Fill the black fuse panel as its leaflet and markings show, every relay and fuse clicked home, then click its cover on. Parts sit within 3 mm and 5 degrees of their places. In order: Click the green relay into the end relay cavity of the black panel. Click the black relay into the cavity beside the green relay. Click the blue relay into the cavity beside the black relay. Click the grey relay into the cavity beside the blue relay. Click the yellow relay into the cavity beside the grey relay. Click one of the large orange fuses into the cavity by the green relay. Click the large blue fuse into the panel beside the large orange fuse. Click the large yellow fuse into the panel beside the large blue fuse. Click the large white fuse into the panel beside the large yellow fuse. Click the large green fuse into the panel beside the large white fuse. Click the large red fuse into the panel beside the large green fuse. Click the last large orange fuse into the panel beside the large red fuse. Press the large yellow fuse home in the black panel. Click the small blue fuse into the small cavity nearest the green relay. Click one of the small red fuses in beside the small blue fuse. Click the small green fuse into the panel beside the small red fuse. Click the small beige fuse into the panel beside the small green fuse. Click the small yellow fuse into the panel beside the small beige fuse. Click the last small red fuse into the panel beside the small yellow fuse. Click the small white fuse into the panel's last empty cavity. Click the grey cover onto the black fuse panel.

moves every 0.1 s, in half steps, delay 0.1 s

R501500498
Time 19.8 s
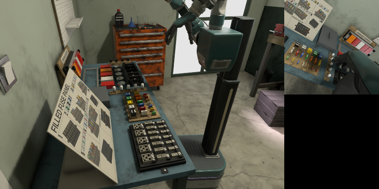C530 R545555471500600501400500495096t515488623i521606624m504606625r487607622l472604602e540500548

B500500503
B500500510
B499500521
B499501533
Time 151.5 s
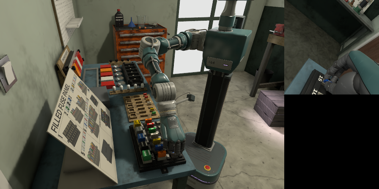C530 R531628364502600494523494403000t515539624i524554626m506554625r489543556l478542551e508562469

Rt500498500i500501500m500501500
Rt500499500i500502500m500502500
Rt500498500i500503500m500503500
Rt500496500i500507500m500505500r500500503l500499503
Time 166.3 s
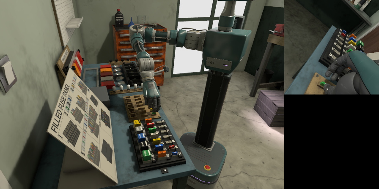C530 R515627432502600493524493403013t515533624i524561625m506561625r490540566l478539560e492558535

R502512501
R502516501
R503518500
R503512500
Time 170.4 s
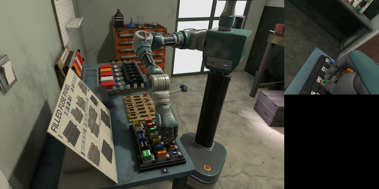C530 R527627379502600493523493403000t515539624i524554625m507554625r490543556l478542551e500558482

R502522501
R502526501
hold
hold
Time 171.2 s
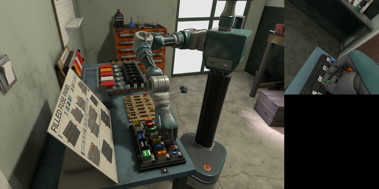C530 R527628379502600494523493403000t515539624i524553625m507553625r490543556l478542551e500559482

hold
R503500503t501511496i499495498m499495497
Rt500499500i500499500m500499500
Ri500501500m500501500
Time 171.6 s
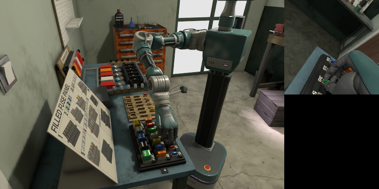C530 R527628379502600494523493403000t515539624i524554625m506554625r490543556l478542551e500558482

Rt500498500i500502500m500502500
Rt500499500i500502500m500502500
Rt500498500i500503500m500503500
Rt500497500i500504500m500504500
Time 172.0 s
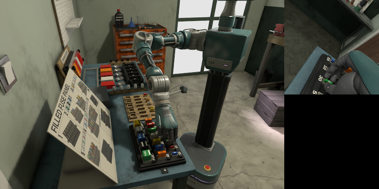C530 R527628379502600494523493403005t515536624i524556625m507556625r490543556l478542551e500558482

Ri500504500m500504500r500498502l500499502
Rm500503500r500497504l500499503
Rr500498507l501498506
R503498500t500499500i499501500l500499504
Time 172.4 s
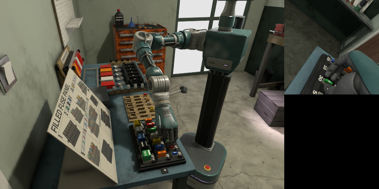C530 R527628379502600494523493403012t515533624i524560625m507560625r490541559l478541553e500558482

Rr500500503
Rr500500502l500500502
Rr500500502
hold
R502490504r500500502l501500501
R501474511l501500501
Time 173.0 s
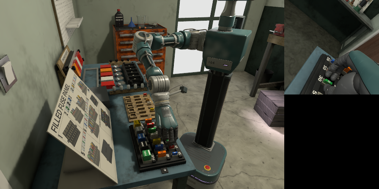C530 R527628379502600494523493403013t515533624i523561625m507561625r490541565l478540558e500558482

R498468530
R492478554l500500501
R485490577l500499501e475486568
R482498593
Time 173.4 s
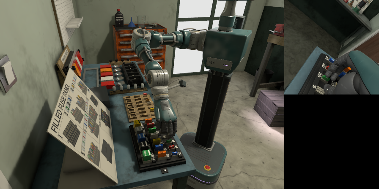C530 R526623385502600493523493403013t515533624i523561625m507561625r490540566l479540559e497555489

R481498600
R481500600
R481500600
R481500600e492508603
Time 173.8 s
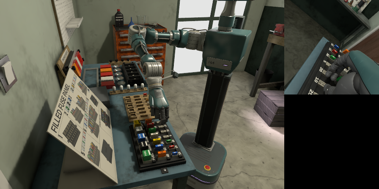C530 R521622406502600493523493403013t515533624i523561625m507561625r490540566l478539560e492554509

R481500600e500508603
R482498599e507510604
R482500599e514516608
R482500599e522520605
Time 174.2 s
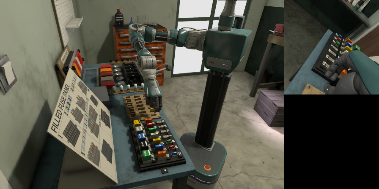C530 R516622428502600493523493403013t515533624i523561625m507561625r490540566l478539560e491556532

R481500598e530524606
R481500598e538524605
R482504593
R485508580
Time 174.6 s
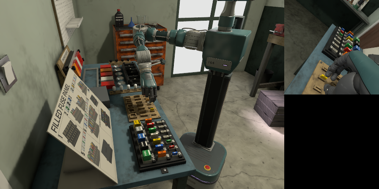C530 R511622449502600493523493403013t515533624i523561625m507561625r490540566l478539560e498561555

R488516559
R495524536
R498522517
R500510506
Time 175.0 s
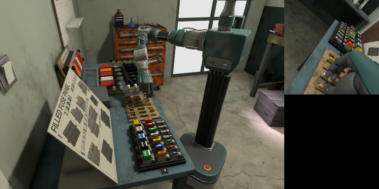C530 R508625462502600493524493403013t515533624i523561625m507561625r490540566l478539560e505565568

hold
hold
R503506500
R503514500
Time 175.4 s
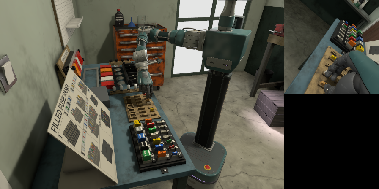C530 R508627463502600493524493403013t515533624i523561625m507561625r490540566l478539560e505565569

R503518500
R503518500
R503512500
hold
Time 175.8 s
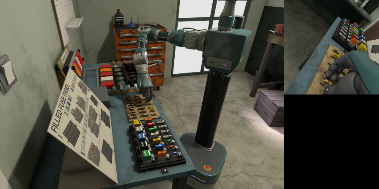C530 R508631463502600494524493403013t515533624i523561625m507561625r490540566l478539560e505565568

hold
Rt500502500i500497500m500497500
Rt500504500i500495500m500495500
Rm500495500
Rt500504500i500495500m500495500
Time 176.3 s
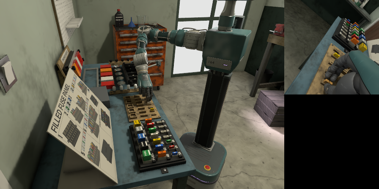C530 R508631463502600493524493403007t515535624i523558626m507557625r490540566l478539560e504565568

Rt500503500i500495500m500495500
Rt500503500i500495500m500495500
Rt501503499i500498499m499498499
Rt501509497i499497498m499497497r500500498l501501498
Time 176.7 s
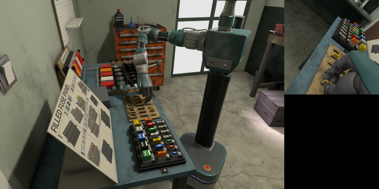C530 R508631463502600493524493403002t515536625i524554626m507553626r490540566l478539560e504565568

Rt502515494i498495497m499495496r500500497
Rl501501497
R504496501i499493497m500493497r500500497
R504478501t501512496r500500497l500500498
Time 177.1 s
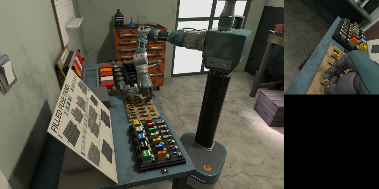C530 R508631463502600493524493403001t515539623i523554625m506554625r490540563l479540557e504565568

R504458495l500500498
R510452474500498500500m499493497r500500497l500500498
R515458447
R522476418i498494498r500501497l500501498
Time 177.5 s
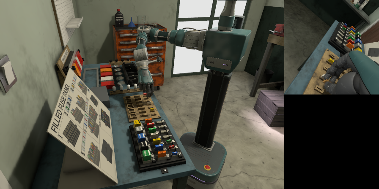C530 R509623459502600493524493403001t515538624i524553625m507553625r490540560l479540554e504565567

R525492399
R526498392e457472388
R527496393r500501498l500501498e467470389
R527496396e477476387
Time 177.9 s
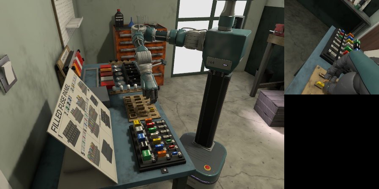C530 R514621438502600494525494403001t515538624i523554625m507553625r490541558l478541553e494559546

R526498395e486484386
R526500392e494484386
R527500393r500501499
R527500393
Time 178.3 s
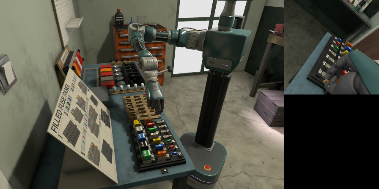C530 R519622415502600494524494403001t515538624i523554625m507553625r490542556l478542551e491554521

R526500398
R522502408
R519506424499502502500
R513510445e518504444
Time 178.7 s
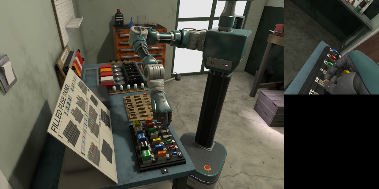C530 R524622394502600494524494403001t515538624i523554625m507553625r490543556l478542551e494554499

R509516465
R505510486
R503504497
hold
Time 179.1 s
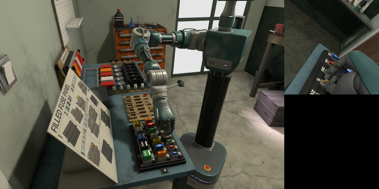C530 R525625387502600494524494403001t515538624i523554625m507553625r490543556l478542551e497555490

hold
R504502498499494502500t501516494i498492497m499492496
R504506498499490502500t502520492i498490496m499490495
R504510498500492500500
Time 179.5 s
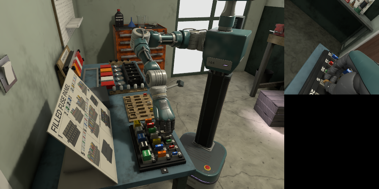C530 R525625387502600493526493404000t515538624i523554625m507553625r490543556l478542551e497556490

R503512500t502520492
R502512501
R503518503
R503520503
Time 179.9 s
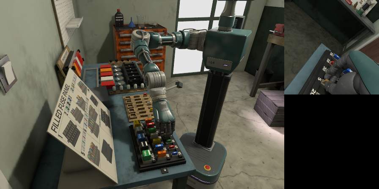C530 R525627387502600493529493404000t515538624i524553625m507553625r490543556l478542551e497558489

R503524503
R502524501
hold
R503508503
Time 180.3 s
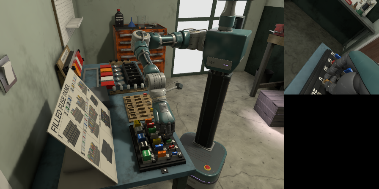C530 R525628387503600493528492404000t515538624i524553625m507553625r490543556l478542551e497559489

R503500503
R503498503
hold
hold
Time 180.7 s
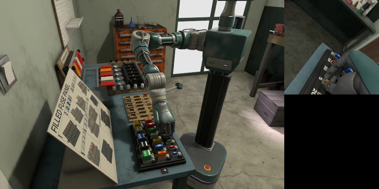C530 R525628387502600494528493404000t515538624i524554625m507553625r490543556l478542551e497559489

hold
hold
hold
hold
R503500503
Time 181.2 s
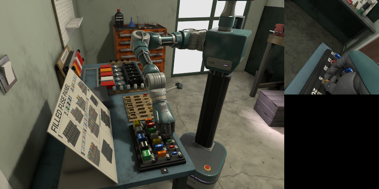C530 R525628387502600493529493404000t515538624i524554625m507553625r490543556l478542551e497559489

hold
hold
R504500501t502515494i498492497m498493496
Rt500505498i499497499m499497499
Rt500499500i500501500m500501500
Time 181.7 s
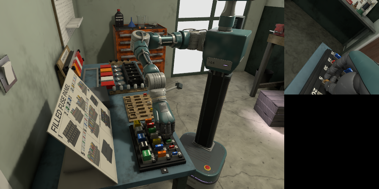C530 R525628387502600493528493404000t515538624i524554625m507553625r490543556l478542551e497559489

Rt500499500i500501500m501501500
Rt500499500i500502500m501502500
Rt500498500i500502500m501502500
Rt500495500i500506500m500506500r500499501l500499501
Rm499506500r500497503l500500503
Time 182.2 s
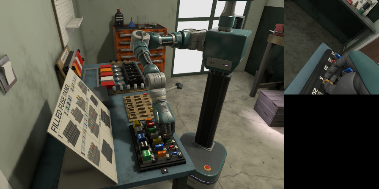C530 R526628387502600494529493404005t515536624i524556625m507555625r490543556l478542551e497559489

Rt500498501r500498506l500499503
Rl501498506
Rr500500503
Rr500500502l500500503
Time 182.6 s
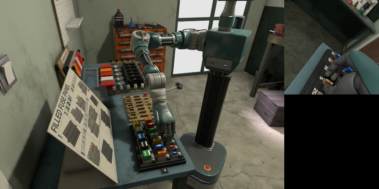C530 R526628387502600494529493404014t515532625i524561626m507561625r490540561l478540555e497559489

Rr500500502l500500502
R503496503r500500502
R503490503r500500502
R501478508r500500502l501500501
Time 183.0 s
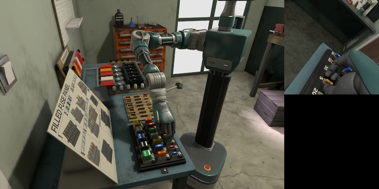C530 R526628387502600494529493404014t515533625i524562626m506561625r490540564l478539559e497559490

R498470520r500500502e494482519
R494476546500502500500e487480542
R487488569e481490564
R483496589500502500500e479500585
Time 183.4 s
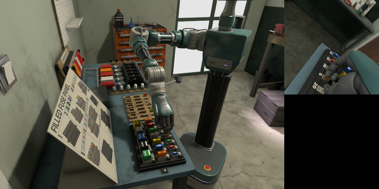C530 R524623394502600493528493404014t515533625i524562626m506561625r490540566l479539560e495555495

R481498598500502500500e482498596
R480498602
R480500602503502500500
R480500602
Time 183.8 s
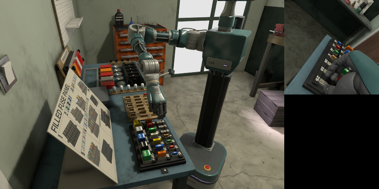C530 R519622415502600493526492404014t515533625i524562626m506561625r490540566l479539560e491555515

R482502599501502498500
R486506589500504500500
R489512573
R493520547
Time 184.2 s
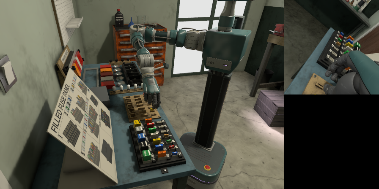C530 R515623435502600492524492403014t515533625i524562626m506561625r490540566l479539560e492558538

R496526526
R499518510
hold
hold
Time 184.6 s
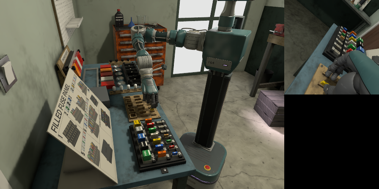C530 R514627440502600493524493403014t515533625i524562626m506561625r490540566l479539560e494561545

hold
hold
hold
R501498498
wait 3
R504506498
R504514498e498496496
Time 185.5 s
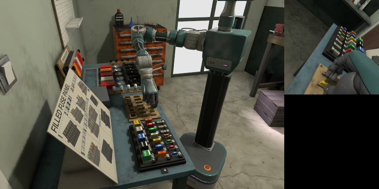C530 R513627440502600493524493403014t515533625i524562626m506561625r490540566l479539560e494561544

R504520501
R504518501
R504512501
R503502500
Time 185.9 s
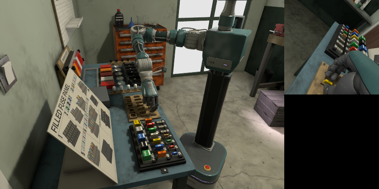C530 R514631440502600493524493403014t515533625i524562626m506561625r490540566l479539560e493560543

hold
Rt500504500i500497500m500497500
Rt500506500i500494500m500495500
Rt500506500m500495500
Rt500506500i500494500m500494500
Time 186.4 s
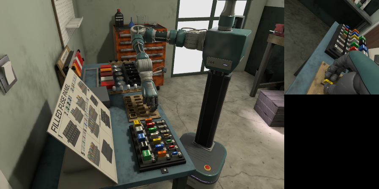C530 R514631440502600493524493403006t515537625i524558626m507558626r490540566l479539560e493561543

R503496500t500506500i500494500m500494500
R503480500t500504499i499498499m500499499
R503464497t501509497i499497498m499498498r500500499l500500499
R509454481t502515494i498495497m499495496r500500497l500500497
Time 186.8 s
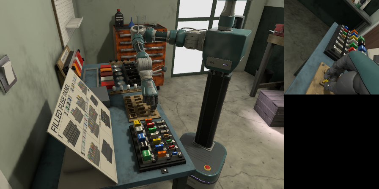C530 R513628439502600493524493403002t515538626i524555626m507556626r490540566l479539560e493560544

R513456461t502517493i498493497m499493496
R517470435i498492497r500500497
R520490417m500493497r500500497l501501498e487480412
R524500406t502515495l501501498e491478401
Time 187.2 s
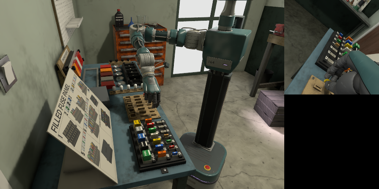C530 R516621429502600493524493403000t515540624i524555626m506555625r490540562l479539557e492557536

R524498406r500500497l501501498
R525498408r500500497l500500498
R524500409
R520502419r500501498l500500498
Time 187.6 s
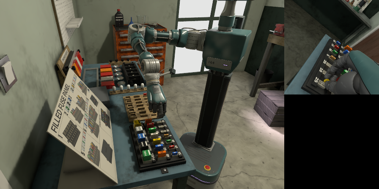C530 R520622409502600494524494403000t515540625i524555626m507556625r491540559l479540554e491554514

R518504434
R514512454
R509516471r499501499l500501499
R505512488
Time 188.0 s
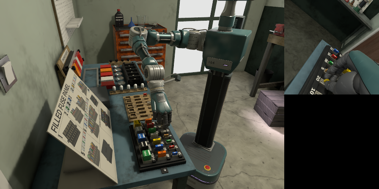C530 R523624396502600494524493403000t515540625i524555626m507556625r491541558l479540552e494555499

hold
Rr500501499l500501499
hold
Rt502518493i498490496m499491496r500501499
R502502501t503522491i498488496m499489495
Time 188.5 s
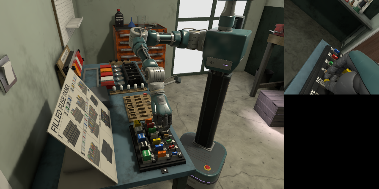C530 R524625395502600493524493403000t515540625i524555626m507556625r490542556l478542551e494556498

R503506503e500500500
R503510503t503523490e501500496
R504510501r500501500
R502514501
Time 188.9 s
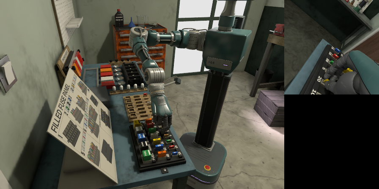C530 R524626395502600493524493403000t515540625i525554626m507555625r490542556l478542551e494556497

R502518501
R503522503
R503526503
hold
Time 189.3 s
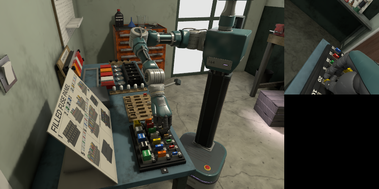C530 R524627395502600492524492403000t515541624i525555626m507555625r490543556l478542551e494556497

hold
R500510503
R502500504
Rt503522491i496488495
